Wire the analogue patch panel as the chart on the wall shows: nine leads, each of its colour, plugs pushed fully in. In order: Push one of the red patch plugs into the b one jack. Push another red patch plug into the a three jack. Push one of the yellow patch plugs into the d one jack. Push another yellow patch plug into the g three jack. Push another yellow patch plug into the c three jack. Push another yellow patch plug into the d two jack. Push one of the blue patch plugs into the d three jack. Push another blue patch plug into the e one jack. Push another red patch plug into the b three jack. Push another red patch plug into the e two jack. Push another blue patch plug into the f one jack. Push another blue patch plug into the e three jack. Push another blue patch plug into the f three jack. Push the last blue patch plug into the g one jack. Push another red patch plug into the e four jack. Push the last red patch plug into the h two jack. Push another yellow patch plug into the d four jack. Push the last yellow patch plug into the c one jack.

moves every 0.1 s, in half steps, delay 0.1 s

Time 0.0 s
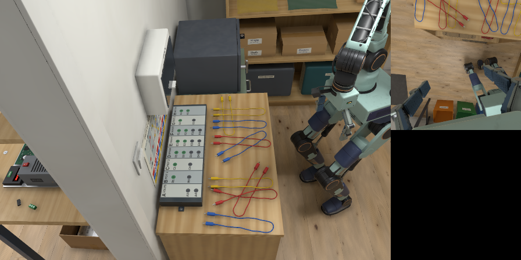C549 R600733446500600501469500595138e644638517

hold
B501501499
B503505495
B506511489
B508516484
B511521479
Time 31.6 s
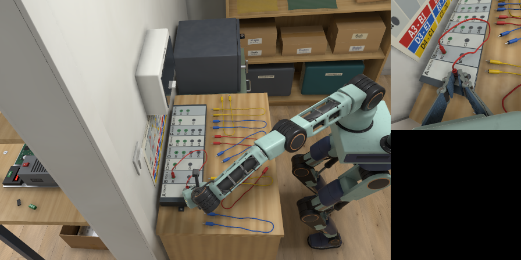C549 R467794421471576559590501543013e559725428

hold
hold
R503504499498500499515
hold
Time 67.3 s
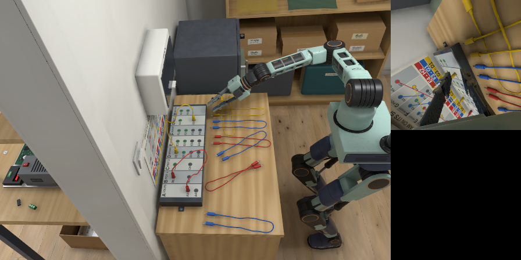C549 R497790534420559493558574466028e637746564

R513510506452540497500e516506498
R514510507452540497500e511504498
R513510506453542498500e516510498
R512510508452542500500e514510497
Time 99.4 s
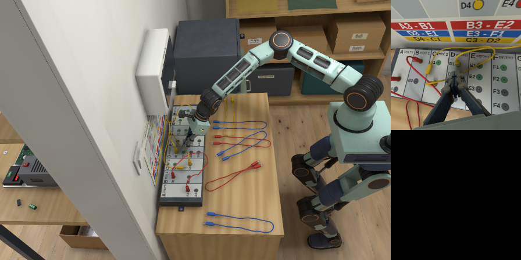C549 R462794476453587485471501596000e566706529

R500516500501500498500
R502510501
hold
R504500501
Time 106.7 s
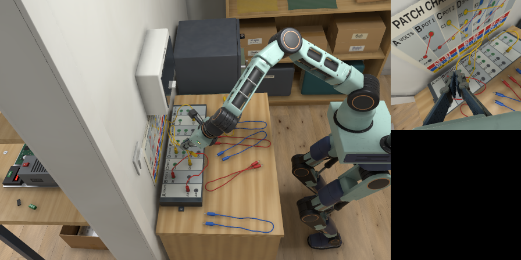C549 R471757448444577529546500589002e563676493

R590520465499514497500
R590526465499518497500
R589532463501518498500
R585538465501520498500e489504462
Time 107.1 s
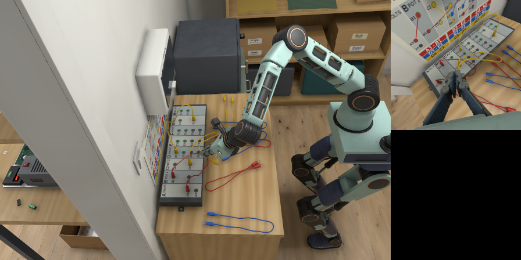C549 R493763439448577536557500582002e565672486

R583544464499520497500e483514460
R581548464499520497500e484520456
R580550466500522500500e482522450
R580552466500522500500e482526447
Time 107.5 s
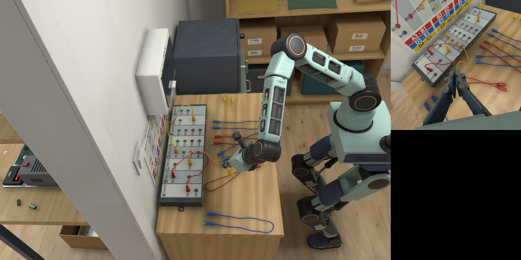C549 R510773432454578543569501572002e561675477

R577552467501520498500e482530447
R573558469499518497500
R564566475499518497500
R538576489500516500500
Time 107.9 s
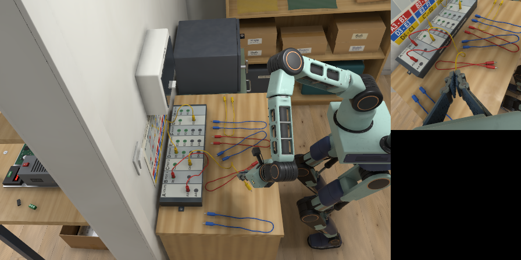C549 R524785426461578549577500563002e558683465

R509582504500514500500
R486574515498510499500e477552495
R475560520498506499500e480544509
R475546520
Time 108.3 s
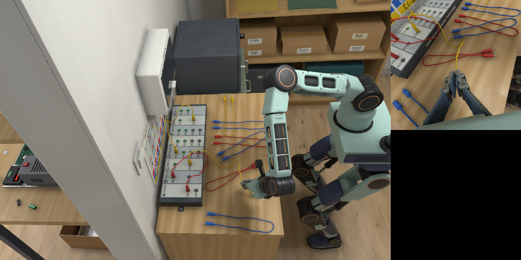C549 R523800428465578552582499557002e553694462

R479534517499500502526
R489518510
R496506502
hold
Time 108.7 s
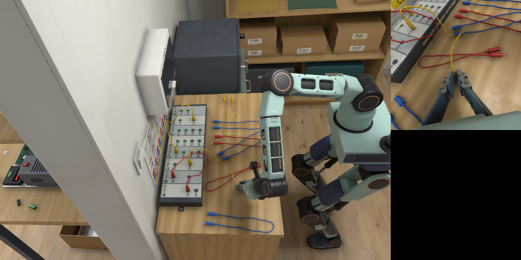C549 R520805430465578552583500556028e552696463

hold
hold
R500496500
R500484500
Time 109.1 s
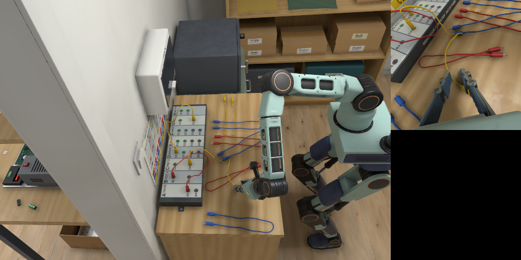C549 R520805431464578552582500557028e552696463

R500472500
R500470500
R502476501
R500486500
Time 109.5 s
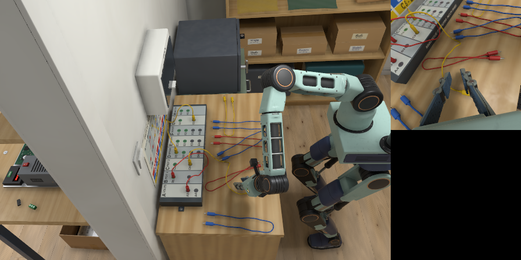C549 R520799431464578552582500557028e553692464

hold
hold
hold
R500482500501498496500
R501466498500496488500
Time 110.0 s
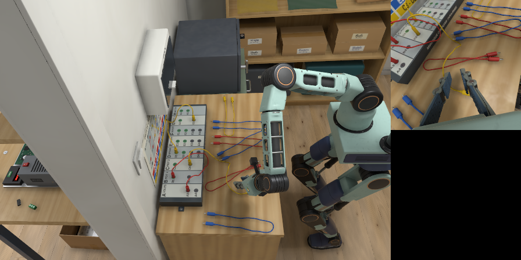C549 R520798431465578552582500557028e554691465

R504470498500490474500
R506486494500482457500e492510531
R505498492498478448500e485526533
R505500492495476446500
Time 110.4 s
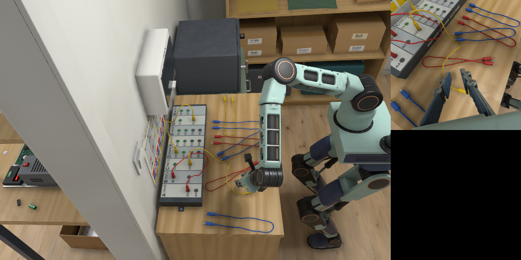C549 R521793429483586548571478566028e553692471

R507500493492474447500
R507500493489472447500
R507500490485472447500
R507500490482472447500
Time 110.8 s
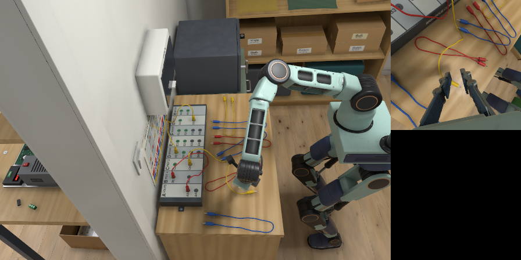C549 R522793428506591540548462579028e550699475

R507502493478472450500
R509502494476472453500
R507502493472472455500
R507502493469474456500
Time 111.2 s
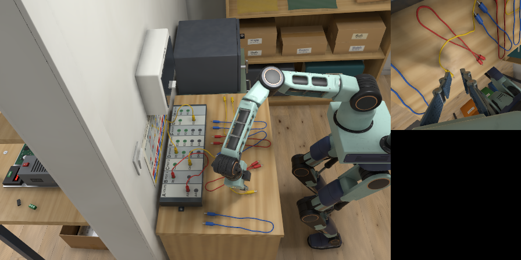C549 R524793425536589527512467594028e547710477

R506506494468476458500
R505508496469478463500
R502512497472480470500e497538486
R501518498476484475500e501532484
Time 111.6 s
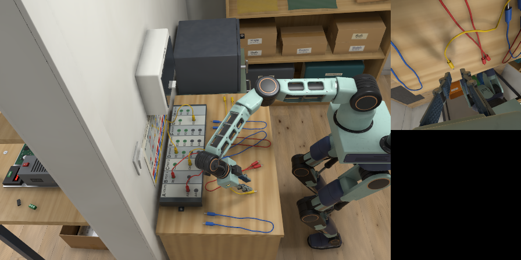C549 R525795424557581514490490599028e546720476

R501526498484492485500
R500530500493496493500
R500520500
hold
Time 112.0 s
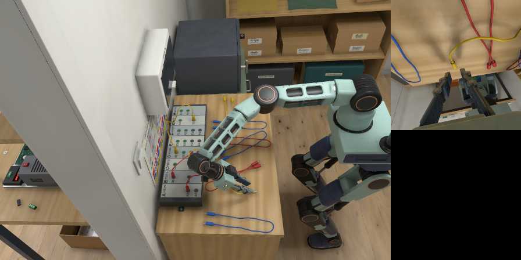C549 R525800424563577510485499599028e546726473

hold
hold
R500514500499500502500
R500528500
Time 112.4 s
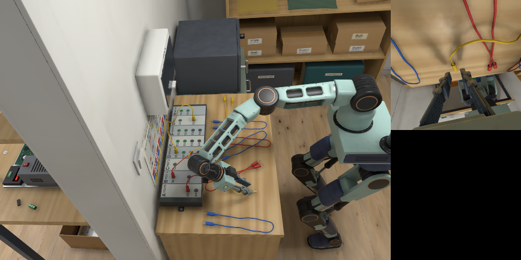C549 R525800424562578511485499599028e546726474

R500528500
R500522500
R500514500
R500508500
